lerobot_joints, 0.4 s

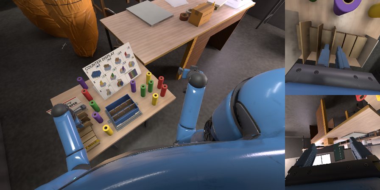R joints 31 -3 133 0 -78 0, 475 -458 1190, 68 -42 -60, 52 85 0, 94. L joints 10 5 100 0 -105 97, 458 279 972, 0 0 -100, -96 -29 0, 22. Torso joints 845. Base. Camera 94 -23 1755, 48 -17 -86, -34 -94 0
{"right_j1.pos": 31.4, "right_j2.pos": -2.8, "right_j3.pos": 133.5, "right_j4.pos": -0.3, "right_j5.pos": -77.5, "right_j6.pos": 0.0, "right_grip.pos": 100, "left_j1.pos": 9.6, "left_j2.pos": 4.6, "left_j3.pos": 100.1, "left_j4.pos": 0.1, "left_j5.pos": -104.6, "left_j6.pos": 97.3, "left_grip.pos": 23, "t1.pos": 845.0, "forward.pos": 0.0, "left.pos": 0.0, "turn_left.pos": 0.0}

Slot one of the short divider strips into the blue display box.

{"right_j1.pos": 31.4, "right_j2.pos": -2.8, "right_j3.pos": 133.5, "right_j4.pos": -0.3, "right_j5.pos": -77.5, "right_j6.pos": 0.0, "right_grip.pos": 100, "left_j1.pos": 10.3, "left_j2.pos": 4.2, "left_j3.pos": 96.9, "left_j4.pos": 0.1, "left_j5.pos": -101.1, "left_j6.pos": 96.6, "left_grip.pos": 23, "t1.pos": 845.0, "forward.pos": 0.0, "left.pos": 0.1, "turn_left.pos": 0.0}
